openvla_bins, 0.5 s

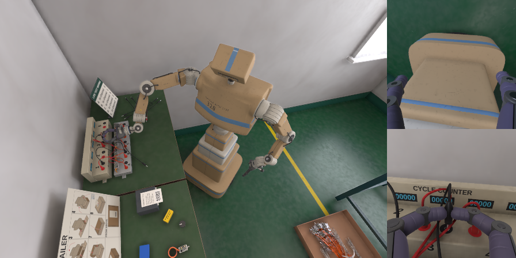R -593 56 1161, -94 28 -19, -34 -76 55, 4, tips 0 -14 130, 0 6 131. L 453 328 1508, -14 39 91, -52 76 -40, 126, tips 0 75 146, 0 -74 147. Base. Camera 1890, 2 -61 -80

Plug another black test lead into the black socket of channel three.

135 124 131 128 128 128 0 128 128 128 128 128 128 128 128 128 128 128 128 255 128 128 128 128 128 128 128 128 128
